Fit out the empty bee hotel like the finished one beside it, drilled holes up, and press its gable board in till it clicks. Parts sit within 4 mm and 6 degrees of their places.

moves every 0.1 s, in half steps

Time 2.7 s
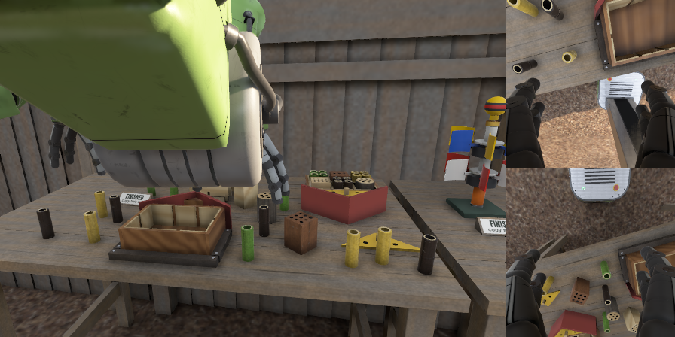C516 R493544375500600500409500541126t518426647i518574647m482574647r482426647e490505301 L404544417500600500591500459126t518574647i518426647m482426647r482574647e400505344

R499498497 L499498497
hold
R499500497e500498500 Le499514504
hold
hold
hold
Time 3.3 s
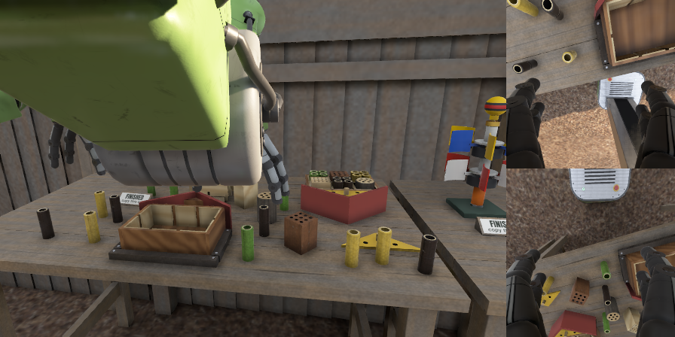C516 R493544375500600500409500541126t518426647i518574647m482574647r482426647e490505301 L404544417500600500591500459126t518574647i518426647m482426647r482574647e400506344

hold
hold
B504504498
B512512495
B522522491
B531530487
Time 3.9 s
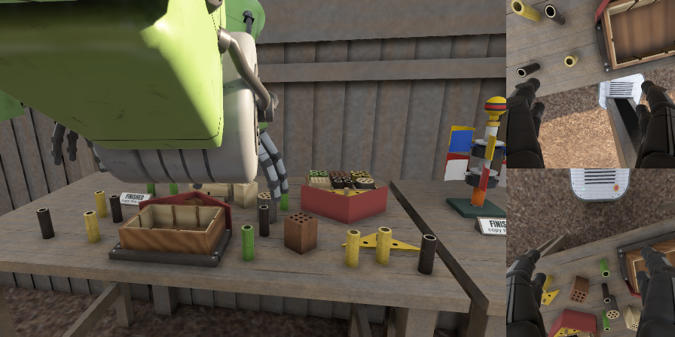C516 R492543378500600501409499542126t518426647i518574647m482574647r482426647e488505306 L404543421500600501591501458126t518574647i518426647m482426647r482574647e398506350

B538536484
R497502512 B544541482
B548545481
B550547480
B550547479
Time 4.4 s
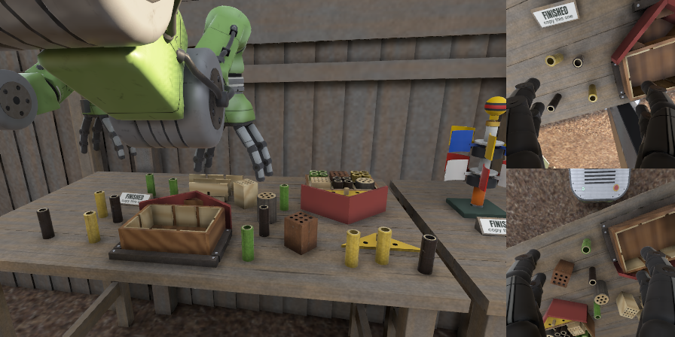C516 R487544405500600500412500548126t518426647i518574647m482574647r482426647e479505332 L402544455500600500588500452126t518574647i518426647m482426647r482574647e392506382

B547544480
B544541482
B538536484
B531530487
B523523490
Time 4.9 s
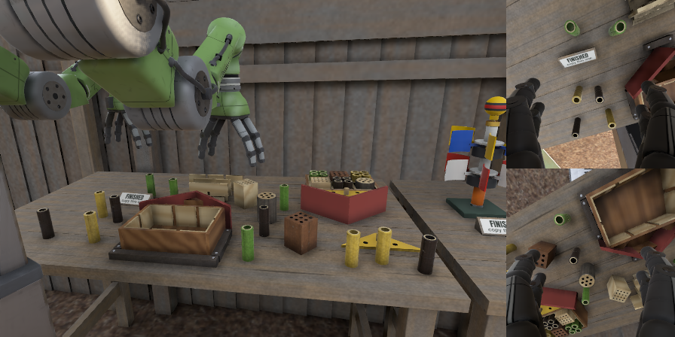C516 R485544431500600499416500554126t518426647i518574647m482574647r482426647e472505357 L402544485500600500584500446126t518574647i518426647m482426647r482574647e389506412

B514514494
hold
hold
hold
hold
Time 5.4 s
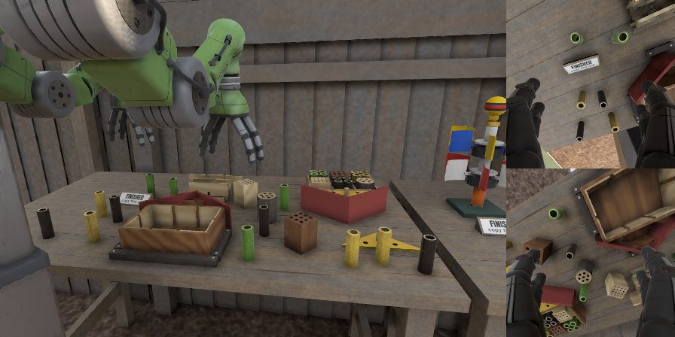C516 R485544433500600500416500554126t518426647i518574647m482574647r482426647e470505361 L403543488500600500584500445126t518574647i518426647m482426647r482574647e388506417

hold
hold
hold
hold
hold
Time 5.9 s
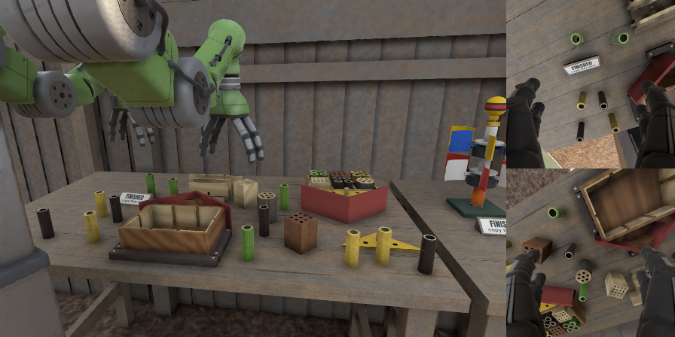C516 R485544434500600500416500554126t518426647i518574647m482574647r482426647e471505362 L403544490500600500584500446126t518574647i518426647m482426647r482574647e388506418

hold
R517506497500496500500t500501500i500499500m500499500r500501500 L504500498500506500500t500499500i500501500m500501500r500499500
R537518498500492500500t500507500i500494500m500494500r500506500 L508502503500512500500t500493500i500507500m500507500r500493500
R563532499500490500500t500512500i500488500m500488500r500512500 L513504506500516500500t500488500i500512500m500512500r500488500
R583540498500488500500t500511500i500489500m500489500r500511500 L514506507500516500500t500489500i500511500m500511500r500489500
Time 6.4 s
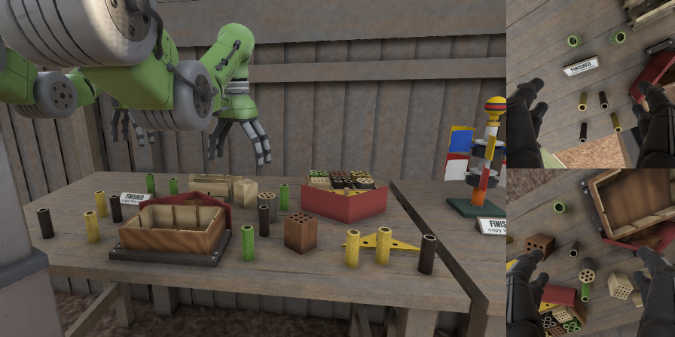C516 R492547434500600500414500551118t518433647i518567647m482567647r482433647e471506363 L404544490500600500580500440118t518567647i518433647m482433647r482567647e389507419

R598544491500488500500t500509499i500489499m500489499r500510499 L519508508500516500500t500491500i500511500m500511500r500489500
R603542483501490498500t500506500i500489500m500489500r500511500 L523508508500516500500t500494500i500511500m500511500r500489500
R603538468501490498500t500505500i500489500m500489500r500511500 L527510511500516500500t500495500i500511500m500511500r500489500
R602532455501490498500t500505500i500488500m500488500r500512500 L530512513501516498500t500495500i500511500m500511500r500489500e509502516
R598526443501490498500t500507500i500489500m500489500r500511500 L533514515501516498500t500493500i500511500m500511500r500489500e510500517
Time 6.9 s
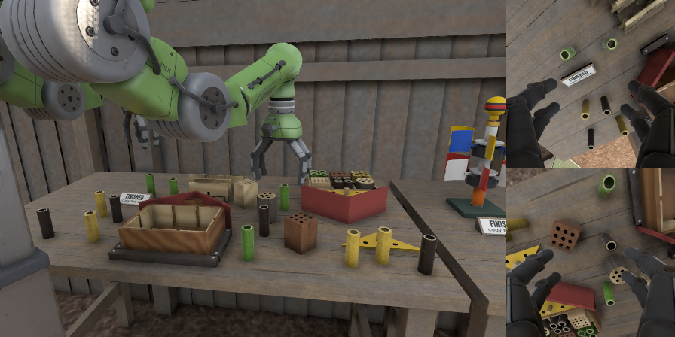C516 R517558428499600500409499542089t518445647i518550647m482550647r482450647e476510365 L410547493500600500570500429089t518555647i518450647m482450647r482550647e390508423

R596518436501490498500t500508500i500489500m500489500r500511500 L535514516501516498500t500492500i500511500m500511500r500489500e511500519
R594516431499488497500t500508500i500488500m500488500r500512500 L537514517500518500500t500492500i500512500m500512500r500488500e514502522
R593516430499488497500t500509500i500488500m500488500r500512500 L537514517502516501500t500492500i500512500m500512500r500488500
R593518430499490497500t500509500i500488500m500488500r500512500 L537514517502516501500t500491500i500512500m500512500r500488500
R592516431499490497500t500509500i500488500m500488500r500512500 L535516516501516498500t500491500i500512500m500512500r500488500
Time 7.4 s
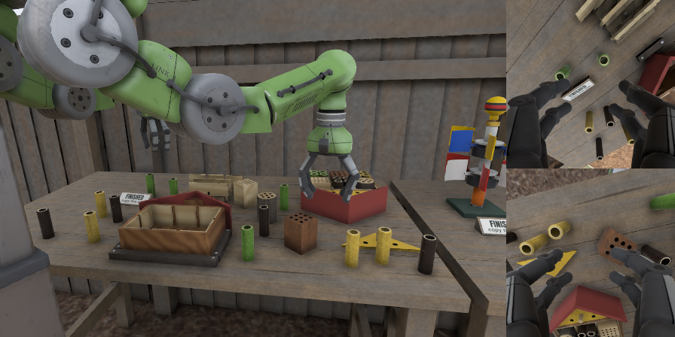C516 R542563412499600500406499533058t518458647i518532647m482532647r482467647e482510364 L420551498499600500559500420059t518543647i518467647m482467647r482533647e394509428

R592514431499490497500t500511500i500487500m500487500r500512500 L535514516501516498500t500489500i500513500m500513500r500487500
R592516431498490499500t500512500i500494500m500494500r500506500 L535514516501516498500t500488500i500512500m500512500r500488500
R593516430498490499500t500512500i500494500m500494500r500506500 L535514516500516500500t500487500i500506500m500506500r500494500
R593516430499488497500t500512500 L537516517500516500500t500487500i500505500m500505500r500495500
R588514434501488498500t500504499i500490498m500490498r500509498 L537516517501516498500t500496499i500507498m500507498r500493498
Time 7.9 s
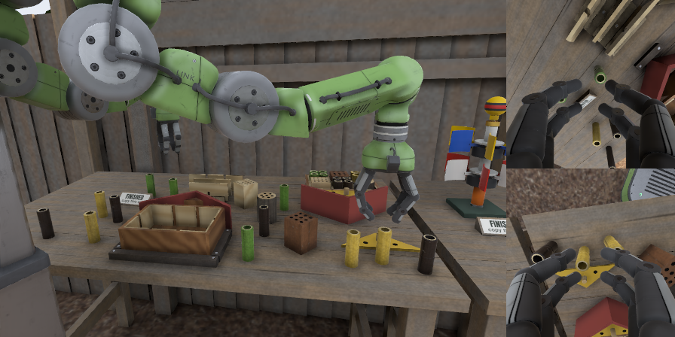C516 R566567394499600500403499524029t518476647i518520647m482520647r482479647e495509365 L429556503499600499547500412027t518524647i518481647m482481647r482519647e398510434

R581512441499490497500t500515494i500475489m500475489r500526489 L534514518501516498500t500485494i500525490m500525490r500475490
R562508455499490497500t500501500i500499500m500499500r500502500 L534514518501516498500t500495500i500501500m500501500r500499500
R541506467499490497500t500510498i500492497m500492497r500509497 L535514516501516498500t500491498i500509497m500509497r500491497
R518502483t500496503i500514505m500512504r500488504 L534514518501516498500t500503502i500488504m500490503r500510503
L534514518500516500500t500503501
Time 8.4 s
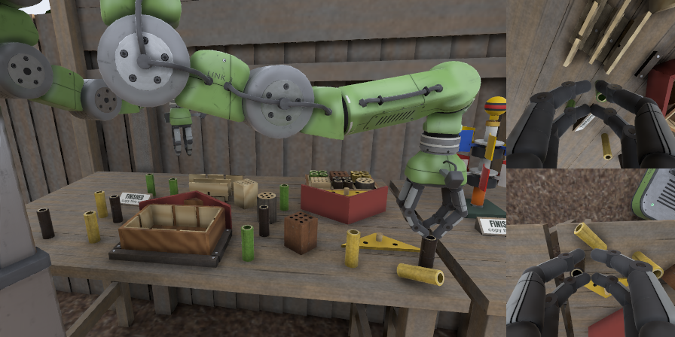C516 R580570384500600501401500516007t518486645i518509644m482509644r482491644e506508364 L439560507500600500534500406005t518513645i518493644m482492644r482508644e403510440

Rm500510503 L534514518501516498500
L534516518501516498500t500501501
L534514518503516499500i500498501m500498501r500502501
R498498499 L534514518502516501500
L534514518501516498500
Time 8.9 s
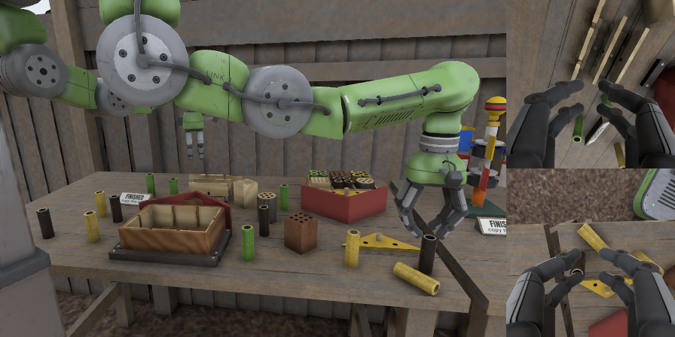C516 R580570384500600500401500516022t518481647i518519646m482518646r482481646e505508364 L448564512499600500520500402018t518517646i518483647m482483647r482517647e409510446

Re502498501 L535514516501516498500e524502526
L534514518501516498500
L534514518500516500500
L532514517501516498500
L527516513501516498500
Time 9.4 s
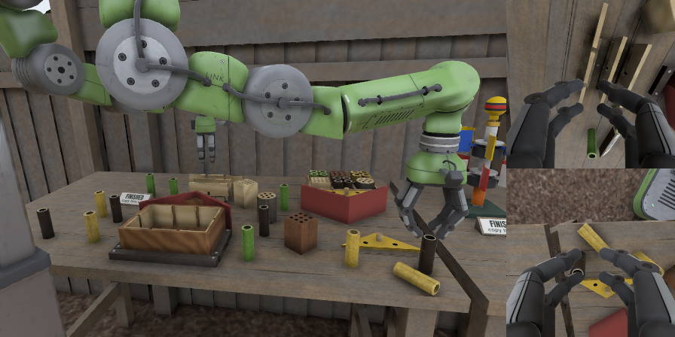C516 R580570384500600500401500516022t518481647i518519646m482519646r482481646e505508364 L458568517500600500506500400018t518517646i518483647m482483647r482517647e415508453

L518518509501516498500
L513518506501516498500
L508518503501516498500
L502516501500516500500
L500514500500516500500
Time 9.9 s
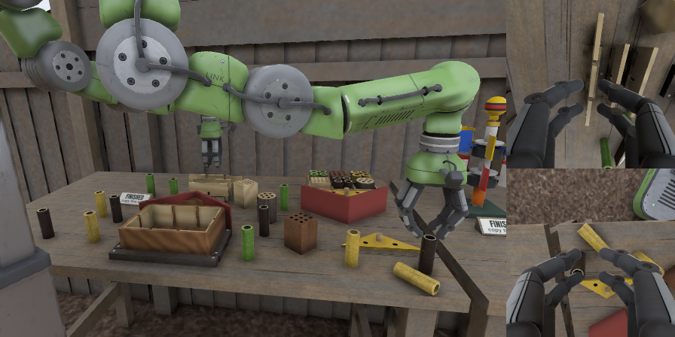C516 R580570384500600500401500516022t518481647i518519646m482519646r482481646e505508364 L462573519500600500491500400018t518517646i518483647m482483647r482517647e418508455

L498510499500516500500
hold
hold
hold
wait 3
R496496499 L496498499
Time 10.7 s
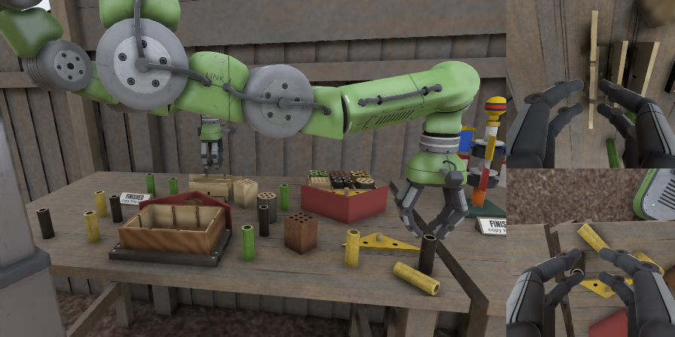C516 R580570384500600500401500516022t518481647i518519646m482519646r482481646e505508364 L462574519500600500484500401018t518517646i518483647m482483647r482517647e418508455

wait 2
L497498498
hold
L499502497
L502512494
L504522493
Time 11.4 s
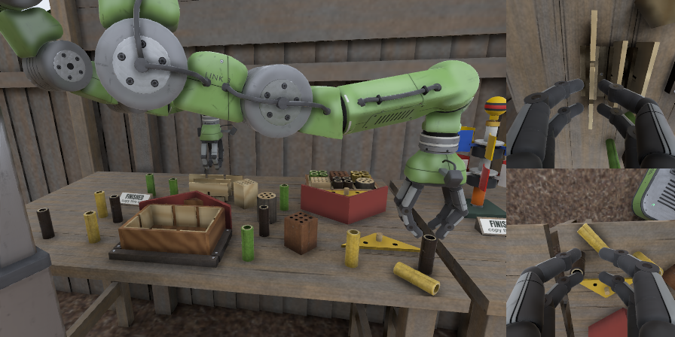C516 R580570384500600500401500516022t518481647i518519646m482519646r482481646e505508364 L462575519500600500484500401018t518517646i518483647m482483647r482517647e418509455

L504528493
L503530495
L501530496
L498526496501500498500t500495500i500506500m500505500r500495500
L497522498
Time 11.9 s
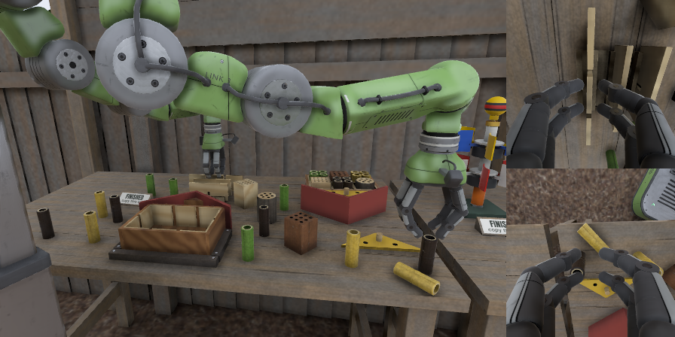C516 R580570384500600500401500516022t518481647i518519646m482519646r482481646e505508364 L463583518500600500484500401016t518516647i518484647m482484647r482516647e419510455

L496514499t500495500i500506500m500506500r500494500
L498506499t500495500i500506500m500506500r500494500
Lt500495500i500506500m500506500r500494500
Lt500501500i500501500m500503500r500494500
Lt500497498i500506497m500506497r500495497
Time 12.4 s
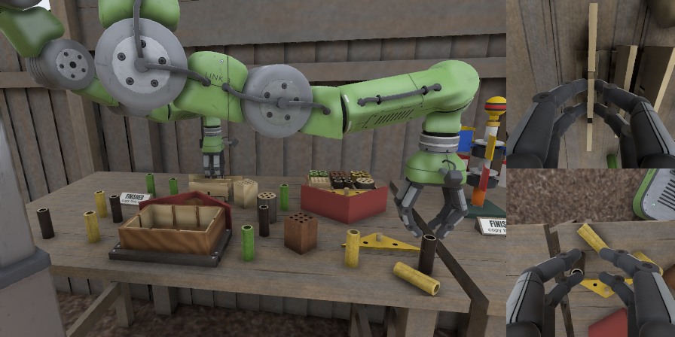C516 R580570384500600500401500516022t518481647i518519646m482519646r482481646e505508364 L463585518500600500484500401005t518510647i518490648m482489648r482510648e419511455

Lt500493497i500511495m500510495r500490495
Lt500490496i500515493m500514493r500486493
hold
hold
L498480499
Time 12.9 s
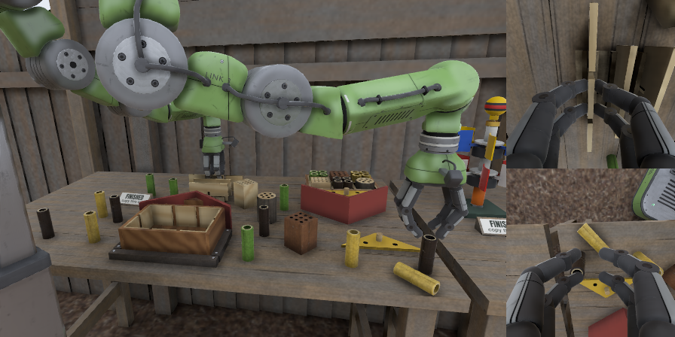C516 R580570384500600500401500516022t518481647i518519646m482519646r482481646e505508364 L463585518500600500484500401003t518510646i518491647m482491646r482510647e419511455

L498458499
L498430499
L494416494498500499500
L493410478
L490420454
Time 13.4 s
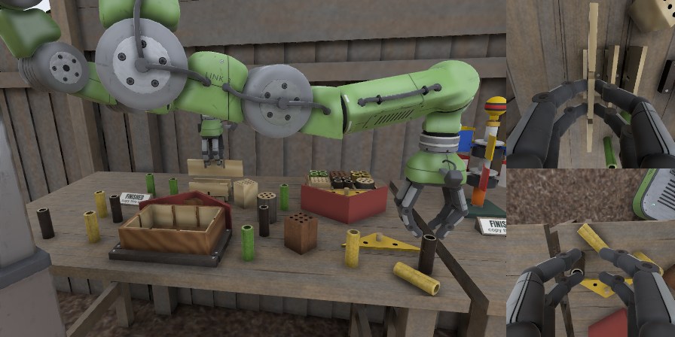C516 R580570384500600500401500516022t518481647i518519646m482519646r482481646e505508364 L463568516501600500484500401003t518510646i518491647m482491646r482509647e417508452

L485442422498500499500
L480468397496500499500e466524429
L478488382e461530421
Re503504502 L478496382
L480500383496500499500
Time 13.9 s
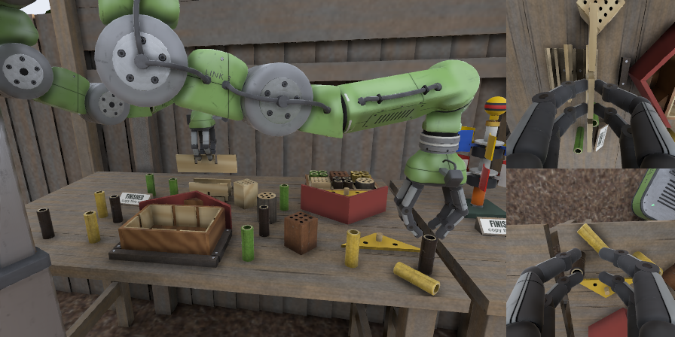C516 R580569384500600500401500516022t518481647i518519646m482519646r482481646e505507364 L459560491502600500484500401003t518510646i518491647m482491646r482509647e408513434

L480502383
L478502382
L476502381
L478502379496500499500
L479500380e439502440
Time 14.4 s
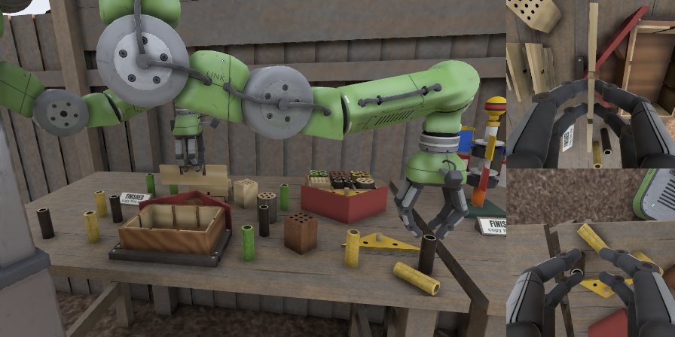C516 R580570384500600500401500516022t518481647i518519646m482519646r482481646e505508364 L454560462503600498484499401003t518510646i518491647m482491646r482509647e394515414

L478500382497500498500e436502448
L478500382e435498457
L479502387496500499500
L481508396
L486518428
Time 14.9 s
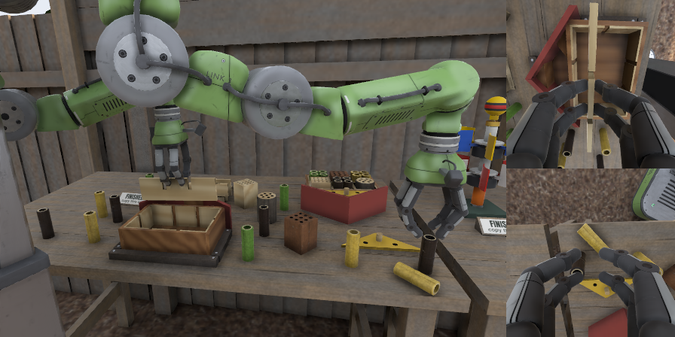C516 R580570384500600500401500516022t518481647i518519646m482519646r482481646e505508364 L449561433504600497484498401003t518510646i518491647m482491646r482509647e378514404

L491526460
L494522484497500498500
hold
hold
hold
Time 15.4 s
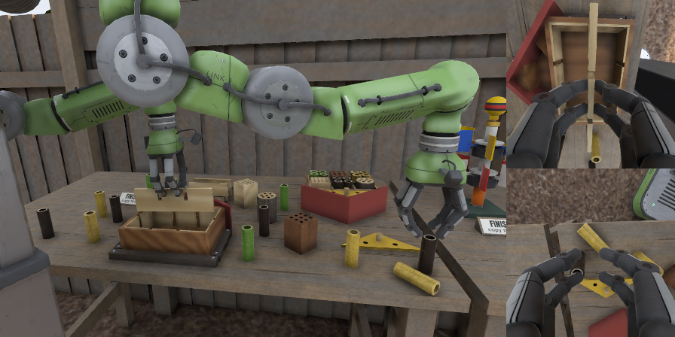C516 R580570384500600500401500516022t518481647i518519646m482519646r482481646e505508364 L448564428505600496484497401003t518510646i518491647m482491646r482509647e374515403

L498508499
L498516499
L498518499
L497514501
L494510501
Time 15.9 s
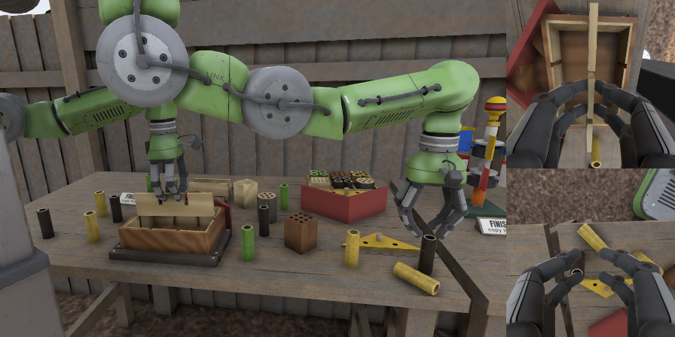C516 R580570384500600500401500516022t518481647i518519646m482519646r482481646e505508364 L448568428505600496484496401003t518510646i518491647m482491646r482509647e374516403

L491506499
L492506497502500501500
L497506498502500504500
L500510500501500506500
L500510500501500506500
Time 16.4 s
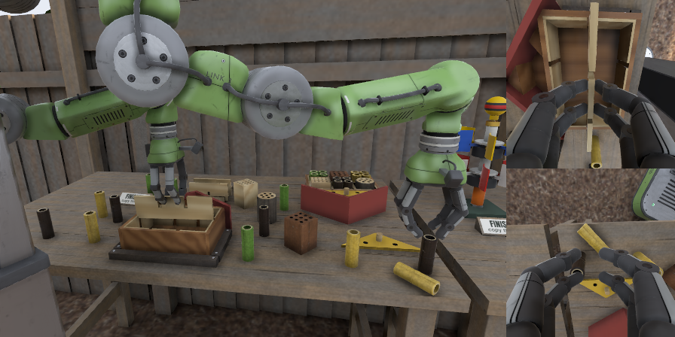C516 R580570384500600500401500516022t518481647i518519646m482519646r482481646e505508364 L448570428503600496484497401003t518510646i518491647m482491647r482509647e374517404

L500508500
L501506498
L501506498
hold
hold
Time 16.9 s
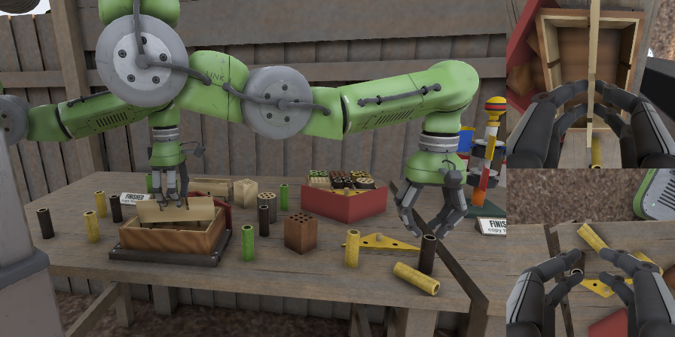C516 R580570384500600500401500516022t518481647i518519646m482519646r482481646e505508364 L449571428502600497484497401002t518510646i518491646m482491647r482510647e375517404

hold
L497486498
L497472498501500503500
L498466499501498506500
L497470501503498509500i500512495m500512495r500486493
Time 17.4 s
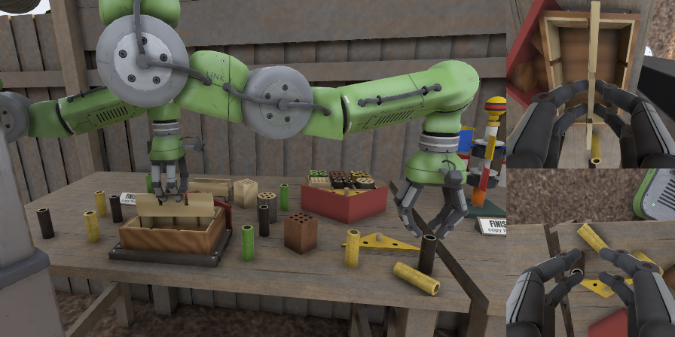C516 R580570384500600500401500516022t518481647i518519646m482519646r482481646e505508364 L448567428500600497485497401003t518510647i518491646m482491646r482510647e376515404

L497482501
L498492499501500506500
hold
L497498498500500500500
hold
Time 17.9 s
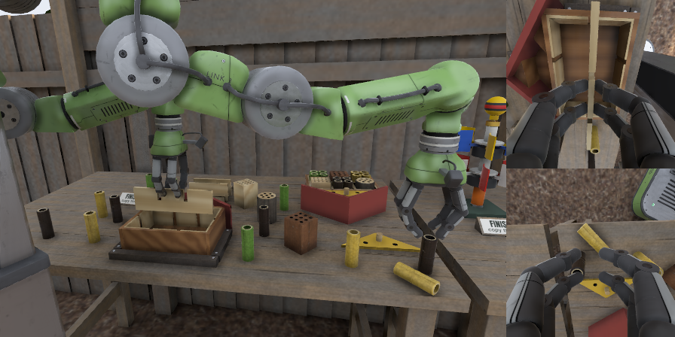C516 R580570384500600500401500516022t518481647i518519646m482519646r482481646e505508364 L448565428496600498485498401003t518510647i518491647m482491647r482509647e378514405

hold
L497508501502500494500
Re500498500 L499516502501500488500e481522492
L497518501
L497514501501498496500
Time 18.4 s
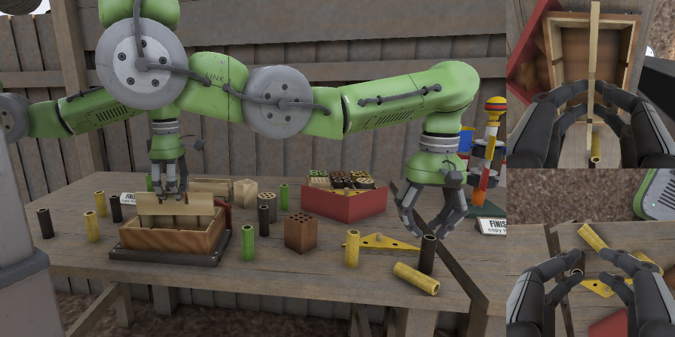C516 R580570384500600500401500516022t518481647i518519646m482519646r482481646e505508364 L448567428501600498485499401003t518510647i518491647m482491647r482509647e376517404

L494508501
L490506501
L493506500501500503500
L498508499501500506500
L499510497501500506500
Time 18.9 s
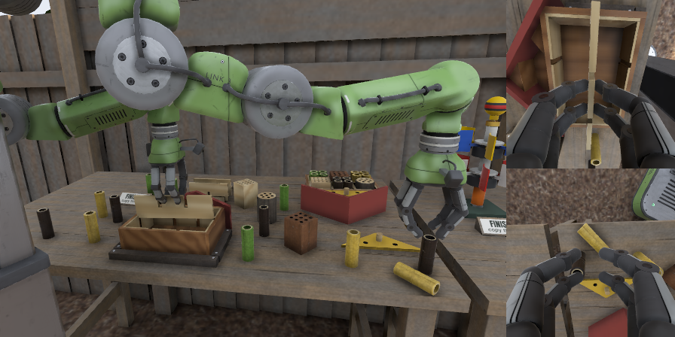C516 R580570384500600500401500516022t518481647i518519646m482519646r482481646e505508364 L448570428500600499486499401003t518510647i518491647m482491647r482509646e375517404

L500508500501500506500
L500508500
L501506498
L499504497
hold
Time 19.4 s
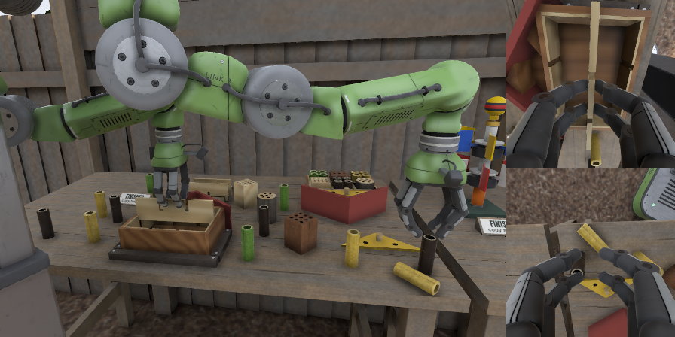C516 R580570384500600500401500516022t518481647i518519646m482519646r482481646e505508364 L449572428497600500486499401003t518510647i518491647m482491647r482509646e377517405

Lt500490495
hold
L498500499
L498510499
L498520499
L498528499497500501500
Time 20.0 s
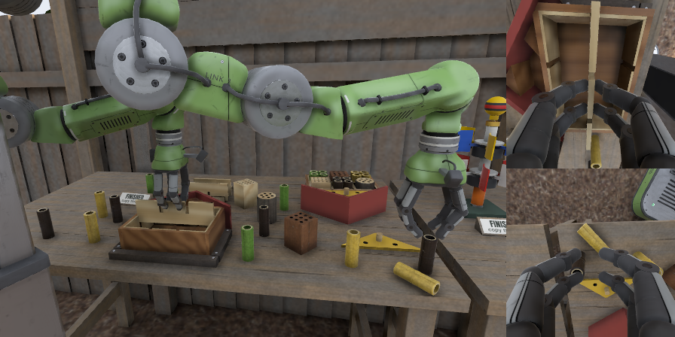C516 R580570384500600500401500516022t518481647i518519646m482519646r482481646e505508364 L449574428497600500486499401003t518510646i518491647m482491647r482509646e377518405

L498530499
L497532501
L497530501
L497526498
L497522498t500493497i500509496m500509496r500490495
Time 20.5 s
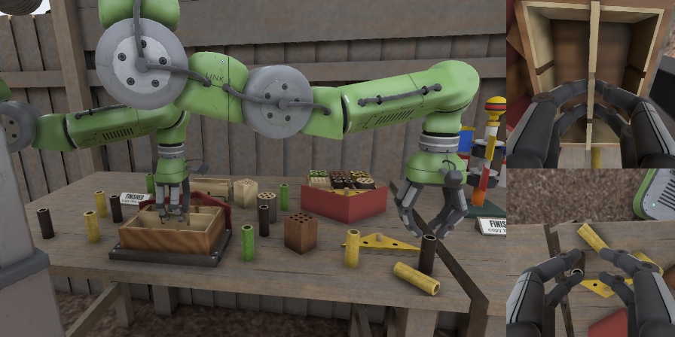C516 R580570384500600500401500516022t518481647i518519646m482519646r482481646e505508364 L449582428496600498486498401003t518510646i518491647m482491647r482509646e377521405

L498514499t500498499i500503499m500503499r500496499
L498506499t500501500i500499500m500499500r500501500
Lt500501500i500499500m500499500r500501500
Lt500502500i500498500m500498500r500502500
Lt500502500i500498500m500498500r500502500
Lt500504500i500496500m500496500r500504500
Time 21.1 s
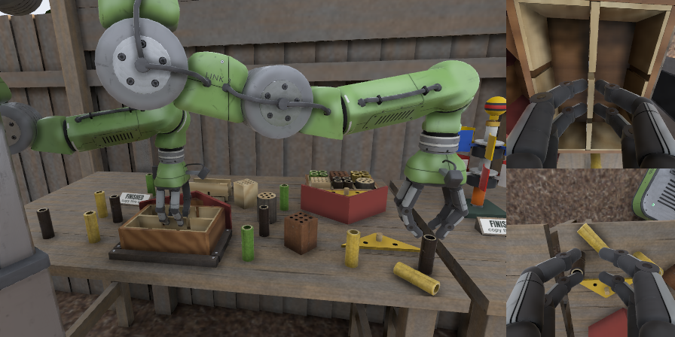C516 R580570384500600500401500516022t518481647i518519646m482519646r482481646e505508364 L449584428497600498486498401008t518512647i518488647m482488647r482512647e377521405

L497500501t500502500
Lt500502500
L498496499
L498482499502500501500
L497464501
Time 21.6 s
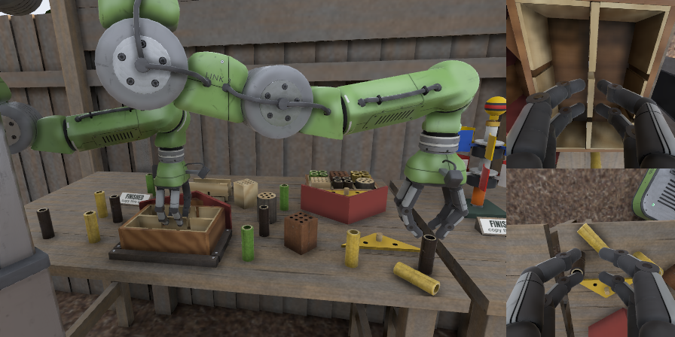C516 R580570384500600500401500516022t518481647i518519646m482519646r482481646e505508364 L449582428496600499486498401014t518515647i518485647m482485647r482515647e377521405

L499446509501500503500
L502440523501500503500t500502500i500498500m500499500r500502500
L509454552501500503500
L511474580502500504500t500501500
L517488600
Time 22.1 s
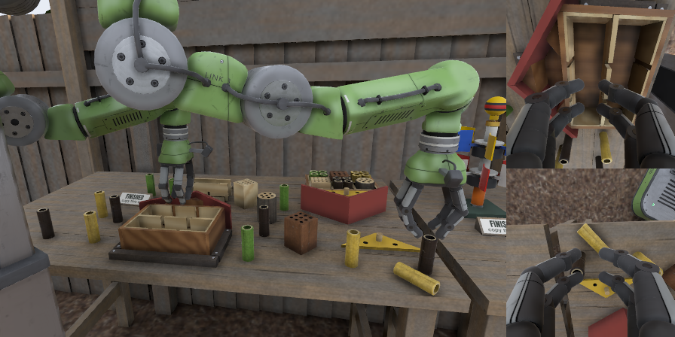C516 R580570384500600500401500516022t518481647i518519646m482519646r482481646e505508364 L450571438494600499486499401018t518517647i518483647m482484647r482517647e384517407

L517494608
L516498612502502504500
L515500611
L516500612
L517498610503500502500
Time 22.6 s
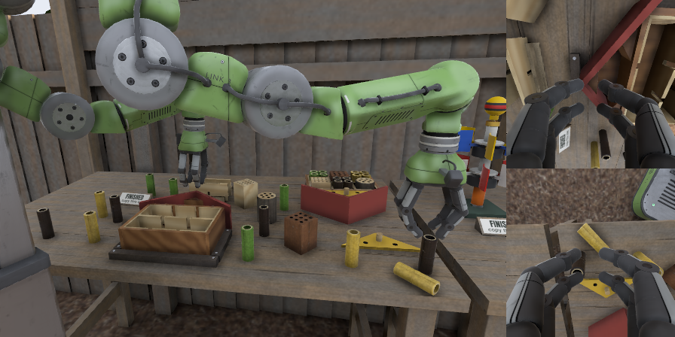C516 R580570384500600500401500516022t518481647i518519646m482519646r482481646e505508364 L455571466491600499485498401018t518517647i518483647m482484647r482517647e400517419

L517498610
L516502609503500502500
L515512599
L513524585503502502500
L508532553
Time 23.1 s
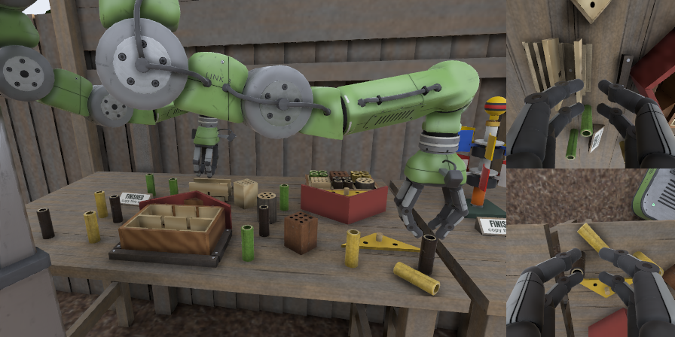C516 R580570384500600500401500516022t518481647i518519646m482519646r482481646e505508364 L459573493489599500485498401018t518517647i518483647m482484647r482517647e413514436

L503534524504502501500
L499524504504500501500
hold
hold
hold
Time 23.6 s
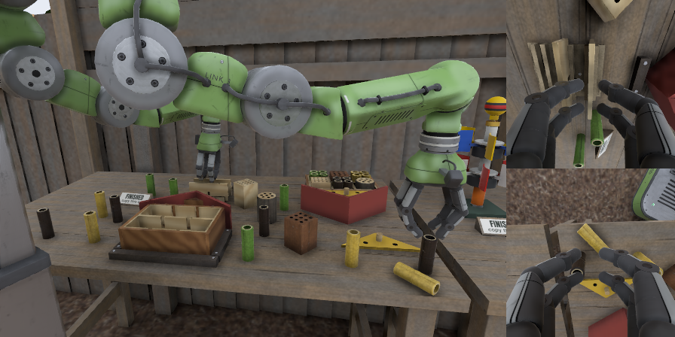C516 R580570384500600500401500516022t518481647i518519646m482519646r482481646e505508364 L460578496488599502485500401018t518517647i518483647m482484647r482517647e415515438

hold
hold
hold
L498500499
hold
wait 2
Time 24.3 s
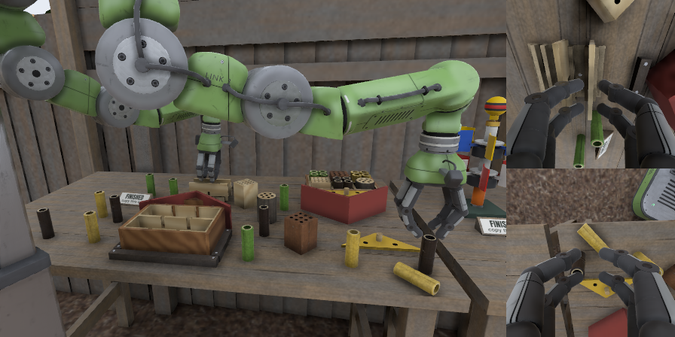C516 R580570384500600500401500516022t518481647i518519646m482519646r482481646e505508364 L460578496488599502485500401018t518517647i518483647m482484647r482517647e415515438

L497514498
L497528498t500497500i500504500m500504500r500496500
L496536499t500495500i500506500m500506500r500494500
L497530501t500495500i500506500
L497518501t500495500i500506500m500506500r500494500
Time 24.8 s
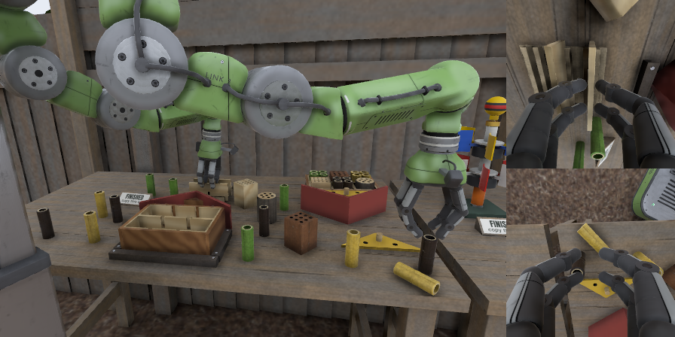C516 R580570384500600500401500516022t518481647i518519646m482519646r482481646e505508364 L460584496488599502485500401009t518513647i518488647m482488647r482512647e415516438

L498506499t500495500i500506500m500506500r500494500
Lt500497500i500506499m500502499r500499499
Lt500497498i500506497m500506497r500494497
Lt500494497i500510495m500511495r500489495
Lt500491495i500514493m500515493r500485493
